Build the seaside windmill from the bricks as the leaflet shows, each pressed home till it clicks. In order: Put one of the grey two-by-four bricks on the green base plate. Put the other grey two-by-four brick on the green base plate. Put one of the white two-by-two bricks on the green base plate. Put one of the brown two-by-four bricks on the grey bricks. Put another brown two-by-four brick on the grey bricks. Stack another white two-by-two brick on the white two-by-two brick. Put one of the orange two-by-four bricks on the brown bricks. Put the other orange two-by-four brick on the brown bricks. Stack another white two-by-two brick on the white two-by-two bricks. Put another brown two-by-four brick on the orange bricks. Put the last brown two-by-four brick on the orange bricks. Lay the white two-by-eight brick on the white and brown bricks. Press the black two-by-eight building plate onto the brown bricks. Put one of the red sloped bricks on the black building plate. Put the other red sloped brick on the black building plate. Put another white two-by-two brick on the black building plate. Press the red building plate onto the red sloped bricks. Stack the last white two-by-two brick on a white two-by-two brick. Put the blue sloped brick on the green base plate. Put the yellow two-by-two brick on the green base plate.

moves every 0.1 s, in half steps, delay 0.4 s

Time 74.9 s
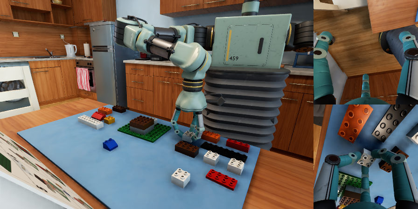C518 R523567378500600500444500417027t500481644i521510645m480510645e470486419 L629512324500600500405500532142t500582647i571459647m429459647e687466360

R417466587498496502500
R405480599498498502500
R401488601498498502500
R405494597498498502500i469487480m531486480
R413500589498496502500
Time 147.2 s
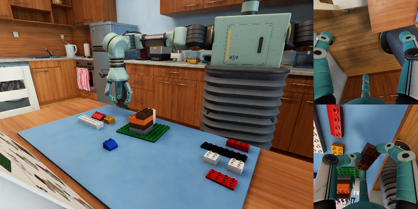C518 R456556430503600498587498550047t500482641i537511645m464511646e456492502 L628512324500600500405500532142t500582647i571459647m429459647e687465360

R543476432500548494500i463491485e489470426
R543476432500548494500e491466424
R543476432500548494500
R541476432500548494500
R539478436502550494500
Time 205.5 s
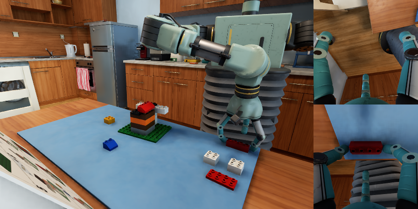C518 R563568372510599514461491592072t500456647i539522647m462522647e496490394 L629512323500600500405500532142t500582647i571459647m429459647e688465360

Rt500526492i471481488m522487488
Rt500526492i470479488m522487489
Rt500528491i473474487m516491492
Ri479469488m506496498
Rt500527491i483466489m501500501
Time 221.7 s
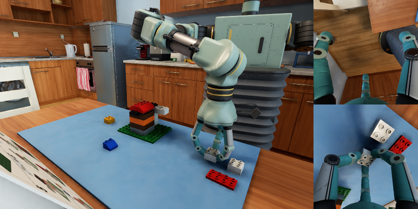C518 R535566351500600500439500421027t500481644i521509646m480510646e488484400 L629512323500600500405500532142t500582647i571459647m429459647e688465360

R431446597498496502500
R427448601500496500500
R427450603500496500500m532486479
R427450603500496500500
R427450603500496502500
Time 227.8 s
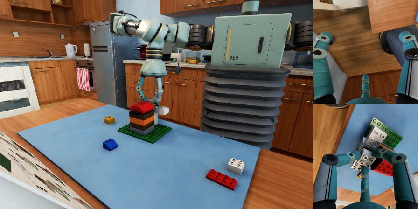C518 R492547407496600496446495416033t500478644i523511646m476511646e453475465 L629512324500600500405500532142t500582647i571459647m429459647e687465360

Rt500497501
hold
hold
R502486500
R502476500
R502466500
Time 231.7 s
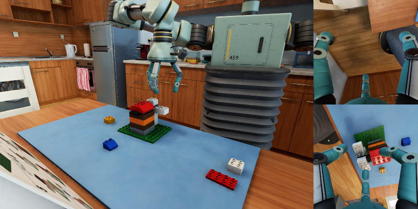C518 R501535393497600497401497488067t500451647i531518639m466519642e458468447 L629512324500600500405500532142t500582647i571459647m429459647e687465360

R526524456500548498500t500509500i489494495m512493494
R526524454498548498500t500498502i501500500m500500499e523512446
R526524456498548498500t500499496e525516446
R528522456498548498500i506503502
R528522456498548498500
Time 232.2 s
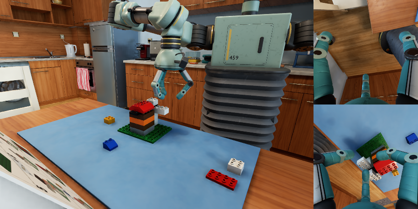C518 R507540383498600498403498523047t500468636i527516633m473516634e462472435 L629512324500600500405500532142t500582647i571459647m429459647e688465360

R528522456498548498500t500500499
R526522454498548498500
R528524456500548498500
R526524456500548498500
R528524456500548500500
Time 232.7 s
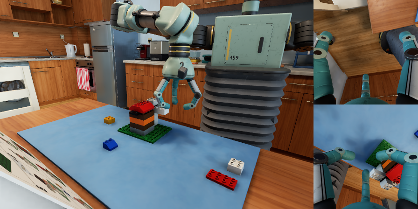C518 R512545373498600498416500555048t500468633i528516633m473516633e467475425 L629512324500600500405500532142t500582647i571459647m429459647e688465360

R526522456498548500500
R526522456498548500500
R526522456498548498500
R526522454500548498500
R526524456500548498500
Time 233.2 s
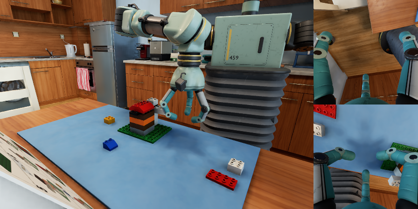C518 R518550365499600499438500578048t500468633i528516633m472516633e471480417 L629512324500600500405500532142t500582647i571459647m429459647e688465360

R526524456500548500500
R528524456498548500500
R528522456498548500500
R526522456498548498500
R526522456500548498500
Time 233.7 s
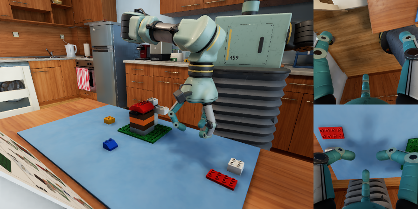C518 R524556354499600499472500596048t500468633i528516633m472516633e480486407 L629512324500600500405500532142t500582647i571459647m429459647e688465360

R524522458500548498500
R524520460500548500500
R522518464500548500500
R520516468500548500500
R516514472498548500500
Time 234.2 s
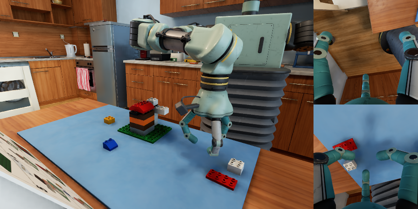C518 R530561344499600500506500600048t500468633i528516633m472516633e489492400 L629512324500600500405500532142t500582647i571459647m429459647e688465360

R514512476498548500500
R512510482500548500500
R508506486500546498500
R506502492500532498500
R502500496
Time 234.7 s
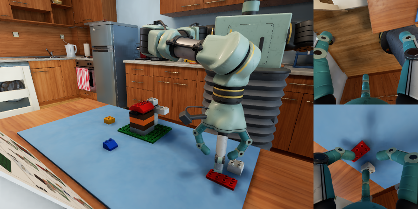C518 R534565337499600500540500592048t500468633i528516633m472516633e496496395 L629512323500600500405500532142t500582647i571459647m429459647e688465360

hold
hold
hold
hold
hold
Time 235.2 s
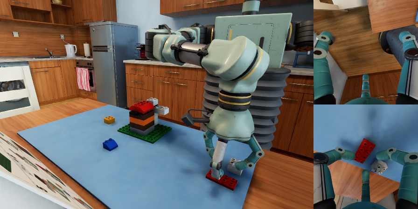C518 R536567334500600500561500579048t500468633i528516633m472516633e499498394 L629512323500600500405500532142t500582647i571459647m429459647e688465360

R498498506
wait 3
R498496502
hold
hold
R500504502
R500512502
R500526502
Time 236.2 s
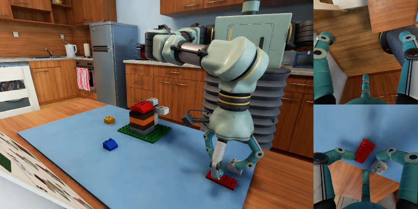C518 R536567334500600500561500579048t500468633i528516633m472516633e499498394 L629512323500600500405500532142t500582647i571459647m429459647e688465360

R500532502
R500534504
R500530504
R500518504
hold
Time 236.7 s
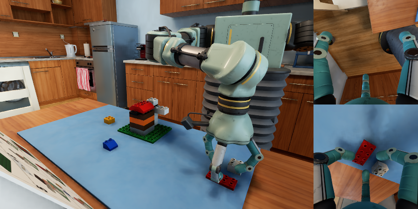C518 R536569334500600500561500579048t500468633i528516633m472516633e499499394 L629512323500600500405500532142t500582647i571459647m429459647e688465360

hold
hold
Rt500504500i496498500m504498500
Rt500505500
Ri495498500m504497500
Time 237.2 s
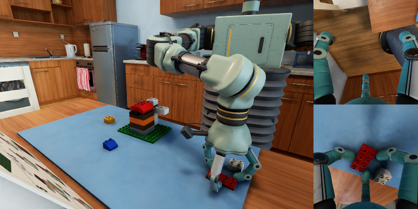C518 R536574334500600500561500579048t500468633i528516633m472516633e500503394 L629512323500600500405500532142t500582647i571459647m429459647e688465360

Rt500498500i498499500m502499500
Rt500499499i497498498m502498498
Rt500502498i495496497m505496497
hold
Rt500504498i496497498m504497498
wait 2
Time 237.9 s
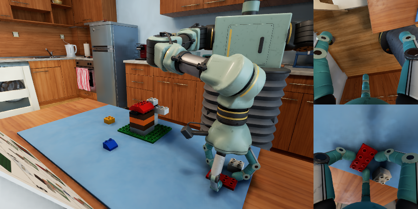C518 R536574334500600500561500579041t500469633i523514632m476514632e500503394 L629512323500600500405500532142t500582647i571459647m429459647e688465360

R498488502t500504499m502497499
R500478502
R500464502
R498456506500502500500
R486452518500516502500
R472454536500530502500
R455456554500542502500t500504498i500497500
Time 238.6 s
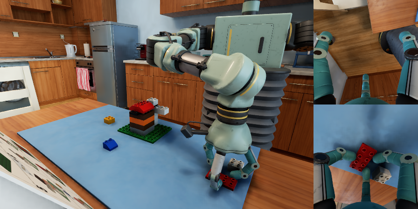C518 R536573334500600500561500579036t500470632i520513631m480513631e500502394 L629512323500600500405500532142t500582647i571459647m429459647e688465360

R445458565500544500500
R439460571502546500500
R437462573502546500500i498498499m502498499
R437462573502546502500
R437464575500546502500
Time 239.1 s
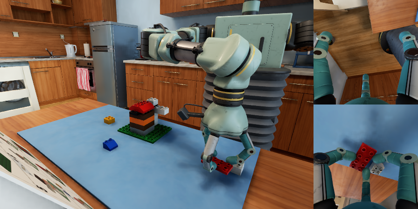C518 R531564340499600500574501568036t500470633i520513631m480513631e490496399 L629512323500600500405500532142t500582647i571459647m429459647e688465360

R437464575500546502500
R437464575500546502500
R437464575502546502500
R437464575502546502500
R437464575502546502500
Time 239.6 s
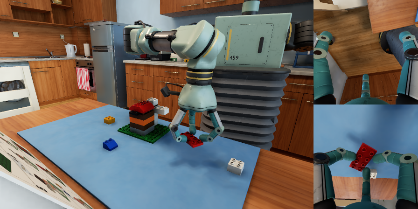C518 R518556354498600501592501540035t500470632i519513631m481513631e475493412 L629512323500600500405500532142t500582647i571459647m429459647e688465360

R437462575500546502500
R437464575500546502500
R439464575500546502500
R439466573500546502500
R441468571500546502500
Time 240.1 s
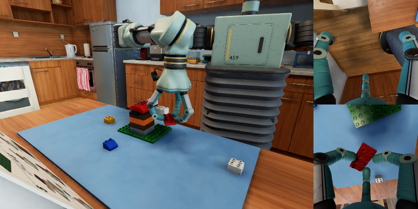C518 R505549369497600501600502508034t500470632i519513631m481513631e464490427 L629512324500600500405500532142t500582647i571459647m429459647e688465360

R445474567500546502500
R451480560500546504500
R462492546500546504500
R474504532500544504500
R486508518500532502500
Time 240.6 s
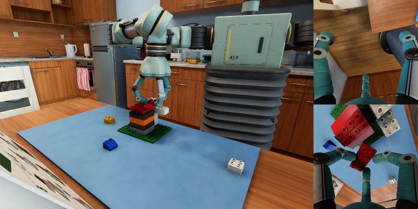C518 R492543384497600502597504474034t500470632i519513631m481513631e456488445 L629512324500600500405500532142t500582647i571459647m429459647e688465360

hold
hold
hold
hold
hold
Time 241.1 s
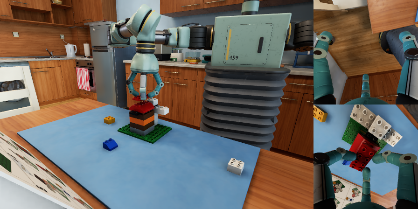C518 R485542392495600503585505447034t500470632i519513631m481513631e454489452 L628512324500600500405500532142t500582647i571459647m429459647e687465360

hold
R504498502
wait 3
R502504500
R502510500502500498500
R502514500
R500512502
R500508502
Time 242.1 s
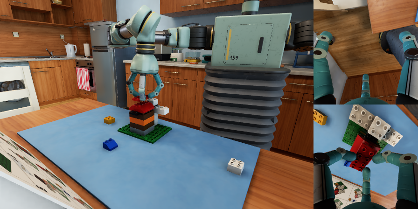C518 R485542392495600503584505446034t500470632i519513631m481513631e454489452 L629512324500600500405500532142t500582647i571459647m429459647e687465360

R500504502
R502502502
R502502502
R502502502
R500504502
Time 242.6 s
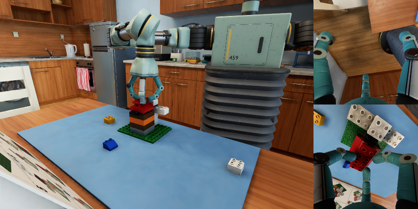C518 R485545392496600504584505446034t500470632i519513631m481513631e454490452 L628512324500600500405500532142t500582647i571459647m429459647e687465360

hold
hold
R500498502
R500494502t500503499i500498500m500498500
Rt500502500i502499501m498499501
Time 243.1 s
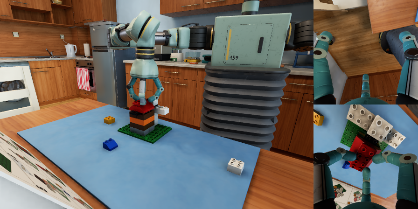C518 R485546392496600503584505446034t500470632i519513631m481513630e454491452 L629512324500600500405500532142t500582647i571459647m429459647e688465360

Rt500499500i506501501m494501502
Rt500498500i509503502m491503502
Ri509503502m491503502
Ri505503501m495503501
Ri502501500m498501500
hold
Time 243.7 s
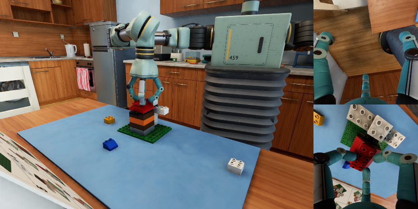C518 R485546392496600504584505446040t500470632i523514632m477514632e454491452 L628512324500600500405500532142t500582647i571459647m429459647e687465360

hold
R496484506
R488474510498500498500t500503500i497498500m503498500
R476472518494500496500i496497498m504497498
R470482520492500492500i498499500m502499500
R476496518t500502499i495497498m505497498
R488506512t500501500i500500501m500500501
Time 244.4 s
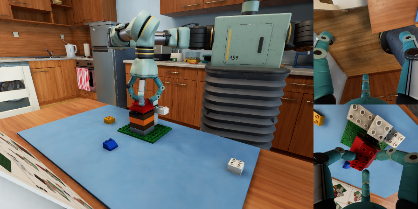C518 R485545392496600504584505446048t500468633i528516633m472516633e454490453 L628512324500600500405500532142t500582647i571459647m429459647e687465360

R496508504
R502508500
R502508500
R502508502
R502510504
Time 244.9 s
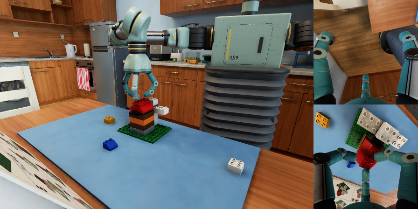C518 R480543395500600500584500446039t500472632i523513632m477513632e453490459 L628511324500600500405500532142t500582647i571459647m429459647e687465360

R500514504
R500518502i501501501m499501501
R500522502
R500524502i502502502m499502502
R500528504i502503503m498503503
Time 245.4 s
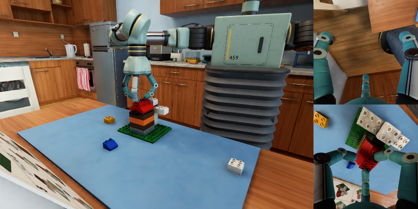C518 R480544395500600500584500446040t500472632i524513632m475513632e453491459 L629512324500600500405500532142t500582647i571459647m429459647e687465360

Ri503503504m498503504
Rt500499500i503504505m497504505
Ri503504506
Ri504505507m496505506
Rm496505507
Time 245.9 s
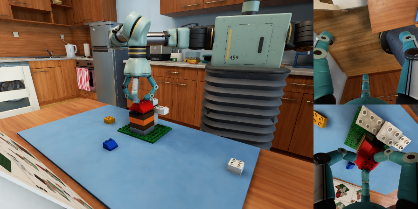C518 R480546394500600499584499446039t500472633i524513629m477513629e453491460 L629512324500600500405500532142t500582647i571459647m429459647e687465360

Ri505506508m495506507
Rm495506507
Ri506507508m495507507
R498512504i506507508m494507508
R498494504i507508509
R500474504m493507507
R502458504i508507507m493507506
R504454504i505503502m495504502
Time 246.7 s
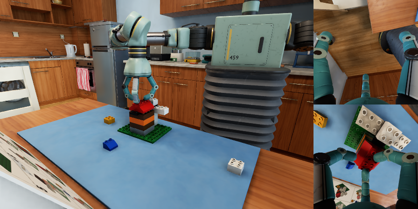C518 R480546394500600499584499446039t500471633i523513630m476513631e453491460 L629512324500600500405500532142t500582647i571459647m429459647e687465360

R504464504i499497497m502497497
Ri496495494m504495495
Ri496495495
Ri497497497
Rt500500501m501499499
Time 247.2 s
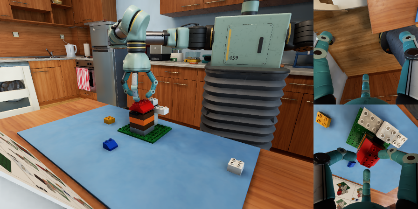C518 R480540395500600500584500446051t500471633i530520639m470520638e453488459 L628512323500600500405500532142t500582647i571459647m429459647e687465360

Rt500500501
Rt500490506i509505506m492504506
Rt500463509i532518511m468518511
Rt500441503i556533504m444532504
Rt500436492i560535491m440534491
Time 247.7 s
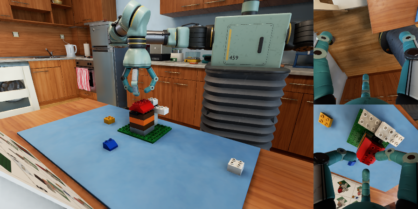C518 R480538395500600500584500446043t500471633i525515633m474515633e453488459 L628512324500600500405500532142t500582647i571459647m429459647e687465360

Rt500452485i541524486m459524486
Rt500475487i522512486m478513486
hold
hold
R502486500t500503503i496498503m504498503
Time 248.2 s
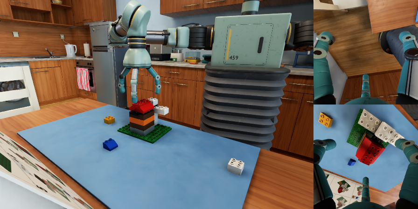C518 R480538395500600500584500446142t500416640i574543642m426543642e453488459 L628512324500600500405500532142t500582647i571459647m429459647e687465360

R504474498t500512510i489494508m511493508
R516466490t500512510i489494508m511493508
R528468480500502500500t500513510i490494507m510494507
R544480466t500512508i492496506m509495507
R554492457t500511507i488494508m510494508
